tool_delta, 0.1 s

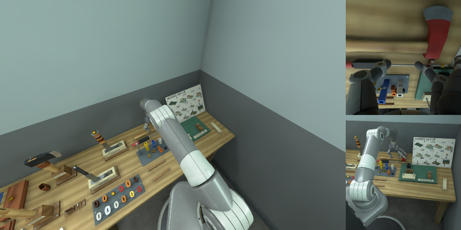R -175 848 629, 7 100 -7, 85 -3 52, 62, tips 0 -45 176, 30 124 157, 0 41 178, -30 125 157. Base. Camera 917, 0 73 68, 100 0 0

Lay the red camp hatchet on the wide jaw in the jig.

R500510498497502467501t500500500i500500500m500500500 B500500500
